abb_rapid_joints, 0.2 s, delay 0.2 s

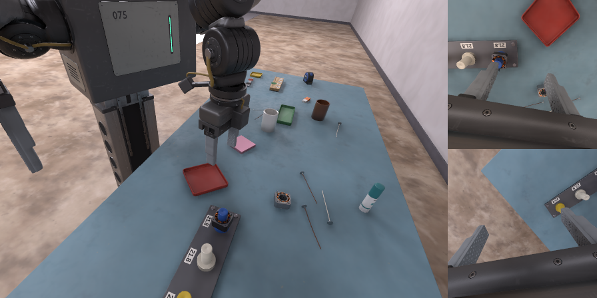R joints -32 140 39 100 -76 39 135, 487 -404 335, 0 0 -100, 0 100 0, 110. L joints 116 -8 -110 88 -67 27 -163, 480 -45 192, -1 0 -100, -18 98 1, 70. Torso joints 721. Base. Camera 745 -339 496, -53 60 -61, 71 70 7
T_ROB_R: MoveAbsJ [-32.2,140.1,38.7,100.1,-76.0,38.6,135.4], vmax, fine, tool0;
T_ROB_R: g_MoveTo 110.0;
T_ROB_L: MoveAbsJ [115.6,-7.8,-109.6,88.5,-67.4,26.7,-162.6], vmax, fine, tool0;
T_ROB_L: g_MoveTo 69.9;
Set_torso [720.7];
Set_base [0.0,0.0,0.0];

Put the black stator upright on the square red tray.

T_ROB_R: MoveAbsJ [-32.2,140.1,38.7,100.1,-76.0,38.7,135.5], vmax, fine, tool0;
T_ROB_L: MoveAbsJ [105.9,-17.9,-119.3,66.2,-63.6,27.2,-168.2], vmax, fine, tool0;
Set_base [0.2,0.0,0.0];
